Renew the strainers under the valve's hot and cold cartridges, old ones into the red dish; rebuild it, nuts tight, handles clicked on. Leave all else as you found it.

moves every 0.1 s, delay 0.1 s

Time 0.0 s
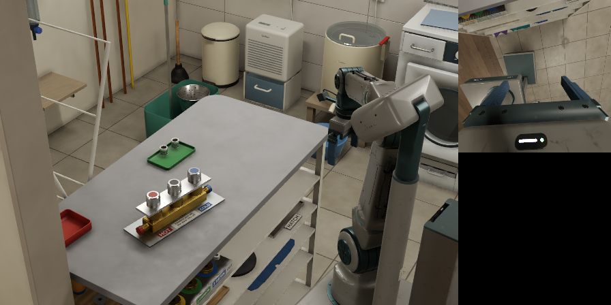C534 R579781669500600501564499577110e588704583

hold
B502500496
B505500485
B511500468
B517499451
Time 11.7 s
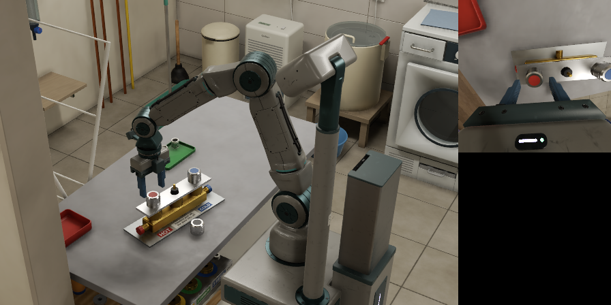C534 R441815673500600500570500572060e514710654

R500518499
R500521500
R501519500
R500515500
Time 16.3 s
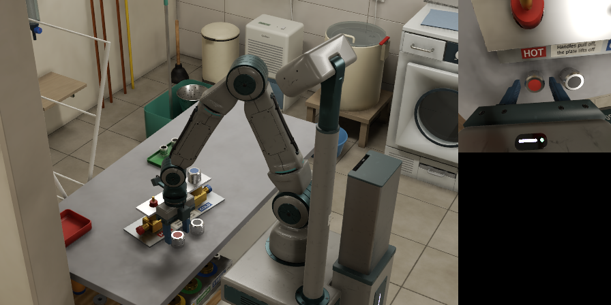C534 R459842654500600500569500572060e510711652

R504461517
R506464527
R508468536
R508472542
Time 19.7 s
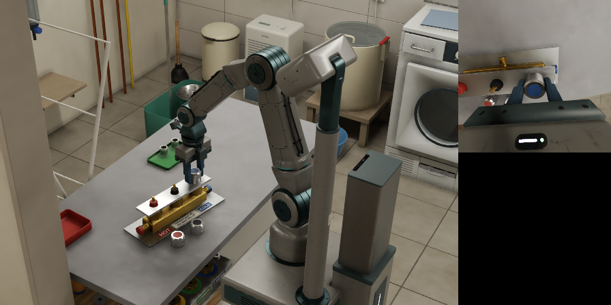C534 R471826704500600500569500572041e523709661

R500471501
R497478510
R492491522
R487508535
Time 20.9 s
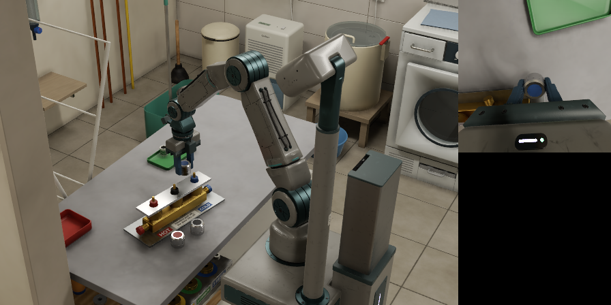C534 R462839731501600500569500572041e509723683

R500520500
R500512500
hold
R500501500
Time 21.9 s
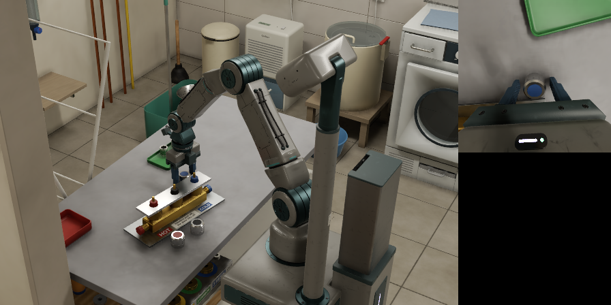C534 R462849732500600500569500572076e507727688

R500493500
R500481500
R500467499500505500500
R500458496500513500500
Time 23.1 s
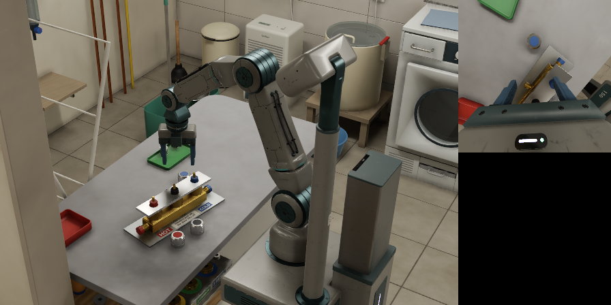C534 R459816709500600500599500487076e516711660

R495501453500540499500
R496509467500532499500
R498511481500521500500
R499507492499510500500
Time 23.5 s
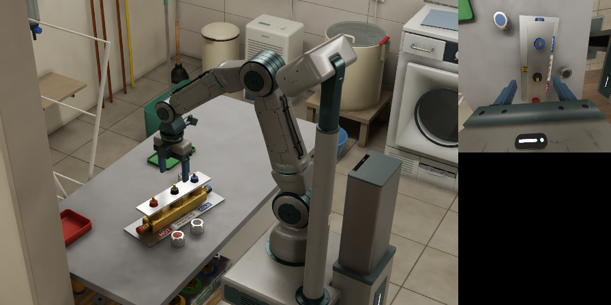C534 R457815690500600501578500437076e519708651

hold
hold
R500500501500500500500
hold
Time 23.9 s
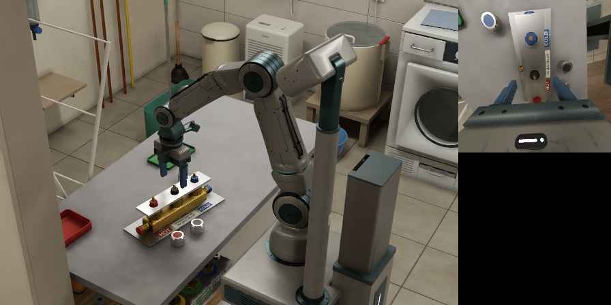C534 R456817688500600500572500431076e519708651

R500502500
R500509500
R500517500
R500523500
R500524500
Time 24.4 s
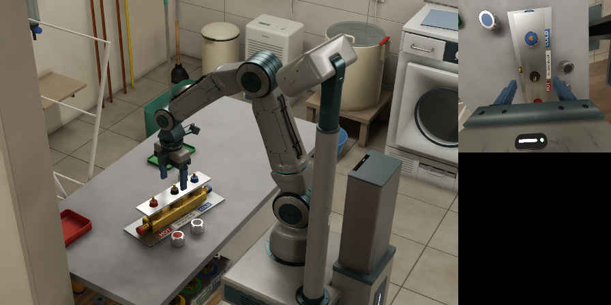C534 R456820689500600500572500431076e517709652

R500520500
R501514500
R500507500
hold
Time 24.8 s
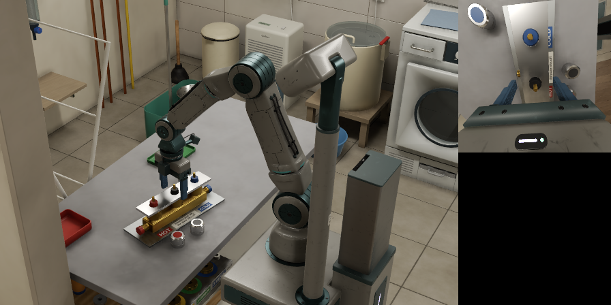C534 R456829688500600500572500431076e512711654

hold
hold
R501500500500500500460
R500500500500500500460
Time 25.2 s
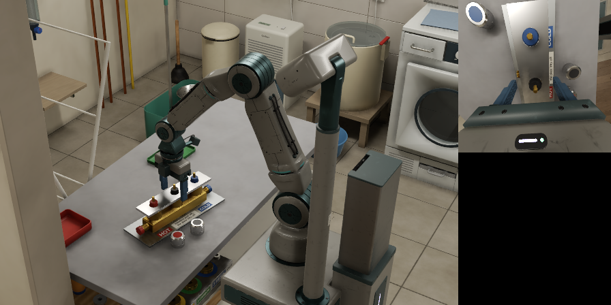C534 R456829688500600500572500431076e512711654

R500500500500500500460
R500500500500500500490
R500498500500500500490
R500491500500500500490
R500482500
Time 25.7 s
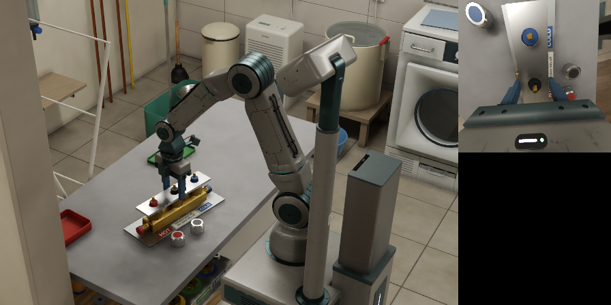C534 R456829688500600500572499431057e512711654

R500473500
R499469501
R491474504
R482483507
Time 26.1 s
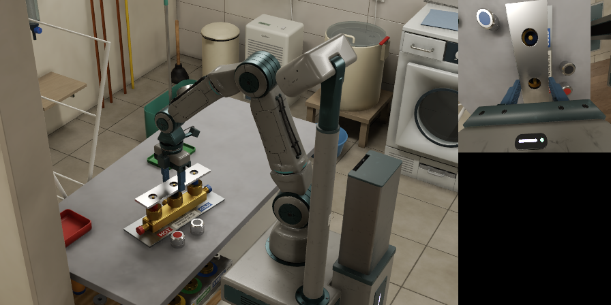C534 R456820689500600500572500431057e517709651

R468496512
R459506516
R455517518
R457525518
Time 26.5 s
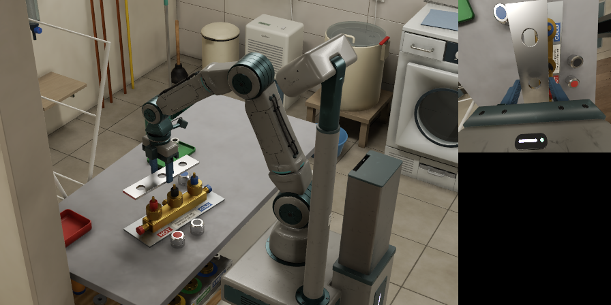C534 R445817693501600500572499431057e510712654

R463534515
R469540512
R477543509
R484542506
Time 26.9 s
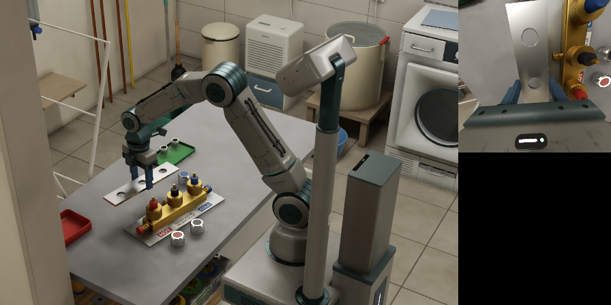C534 R430830699501600500572499431057e493722662

R492537504e482519513
R496530502
R499522501
R500516500
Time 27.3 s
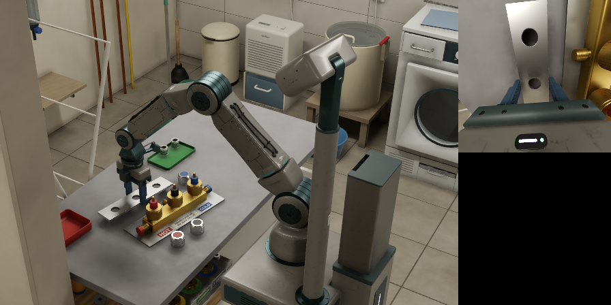C534 R425845701501600500572499431057e485731667

R500508499
hold
R500499500
hold
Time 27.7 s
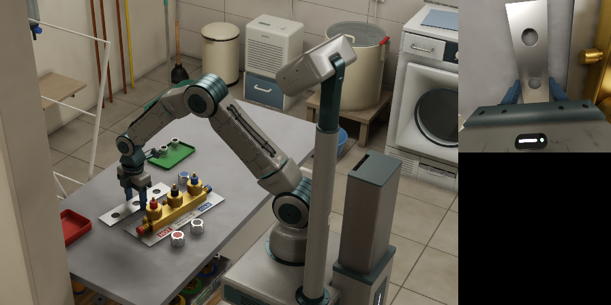C534 R425849701500600500572500431057e483733668

hold
R500500500500500500514
hold
hold
hold
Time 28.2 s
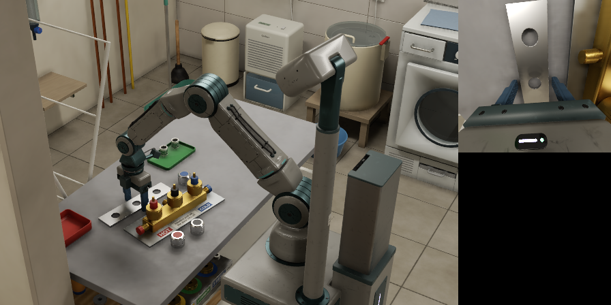C534 R425849701500600500572500431071e483733668

R501493500500501500500
R501481500500504500500
R502466498500507500500
R503455494500510500500
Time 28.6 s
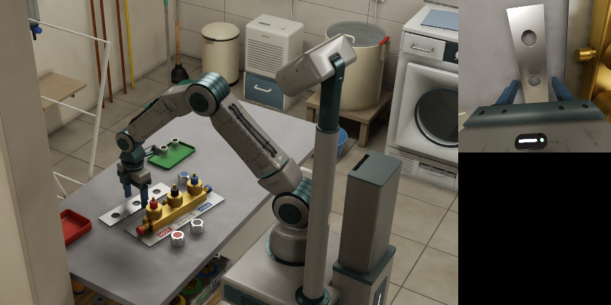C534 R425846701500600500571500429071e484731667

R507451488500511500500
R511452482500512500500
R516457475500512500500
R520464467500512499500
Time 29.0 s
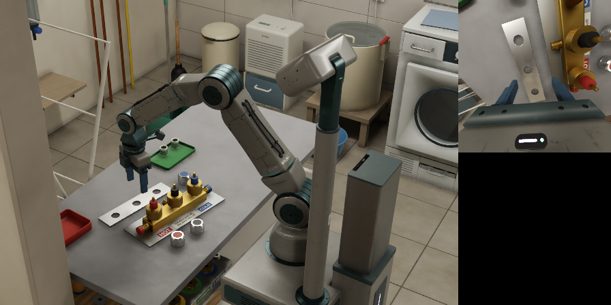C534 R427828697500600500559500420071e493722659

R524472461500512499500
R527482456500512499500
R525493460500511500500
R519503469500509500500
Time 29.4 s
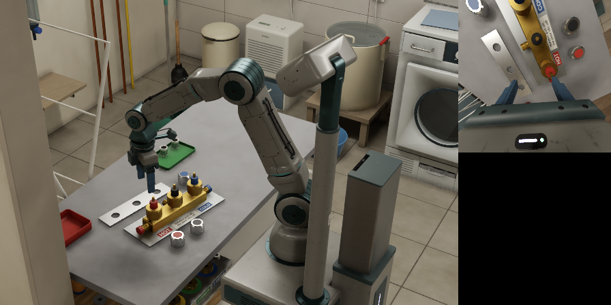C534 R438815680500600500543500410071e506712649

R511507482500506499500
hold
hold
R500500500
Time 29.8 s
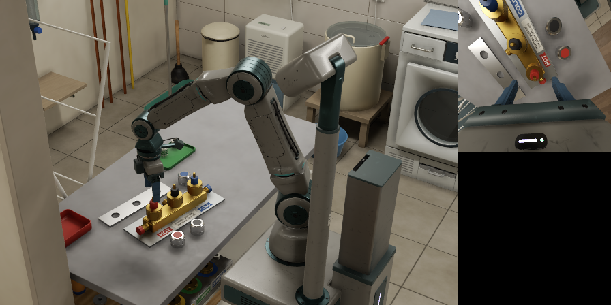C534 R441817673500600500536500407071e511710645

hold
R500502500500500500491
R500509500
R500518500
R500526500
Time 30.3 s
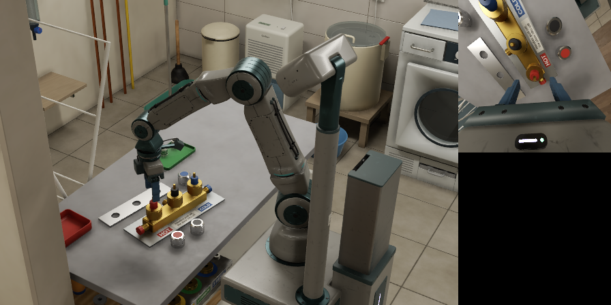C534 R442818673500600500536500407062e510710645

R500529500
R500529500
R500526500
R500521500
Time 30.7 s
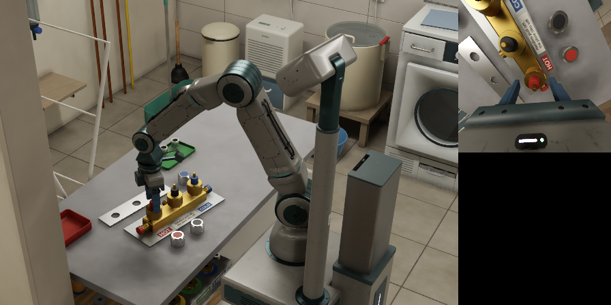C534 R442829673501600500536500407062e504713647

R500515500
hold
R500502500
hold
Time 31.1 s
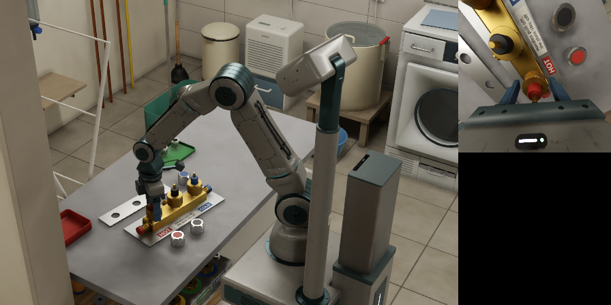C534 R441836673501600500537500407062e500715648

hold
R500500500500500501460
R500500500500500501460
R500500501500500500460
R500500501500500500490
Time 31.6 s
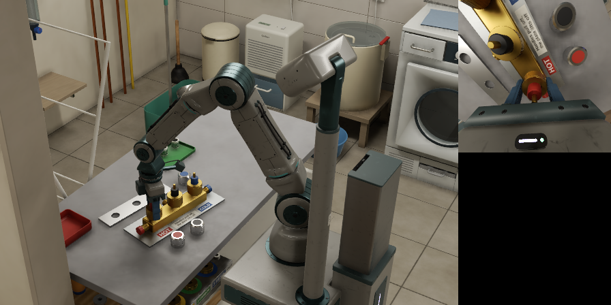C534 R441836673500600500537500407046e500715648

R500500501500487500490
R500500501500463500490
R500500501499443500500
R500500501499435500500e506500518
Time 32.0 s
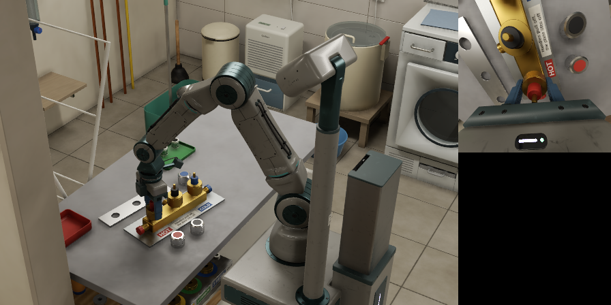C534 R441836673500600500563500422046e500715649

R500499501499434500500
R500499501499434500500
R500499502499434500500
R500499502499435500500
